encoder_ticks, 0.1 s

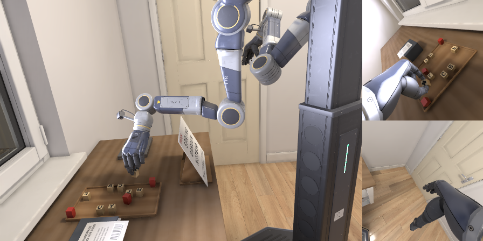R joints -66 50 72 127 -37 -97 -36, 422 -166 335, 0 0 -100, 100 0 0, 96, tips 15 -12 123, 21 106 124, 4 106 125, -13 107 122, -28 104 102. L joints 42 6 7 87 -38 -86 84, 225 545 89, 1 4 -100, 67 -74 -2, 6, tips 15 -31 124, 16 -61 125, 6 -44 67, -10 -41 59, -21 -40 53. Torso joints 689. Base. Camera -587 724 550, 85 -40 -34, -46 -88 -10
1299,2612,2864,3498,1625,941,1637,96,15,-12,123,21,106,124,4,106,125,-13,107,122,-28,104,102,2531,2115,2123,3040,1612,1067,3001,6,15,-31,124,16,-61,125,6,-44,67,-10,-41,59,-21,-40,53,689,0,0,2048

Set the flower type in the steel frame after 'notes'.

1298,2612,2864,3498,1625,941,1638,96,15,-12,123,21,106,124,4,106,125,-13,107,122,-28,104,102,2469,2097,2071,3051,1612,1115,2971,0,16,-46,120,18,-47,120,6,-44,64,-10,-42,57,-21,-41,52,689,0,0,2048
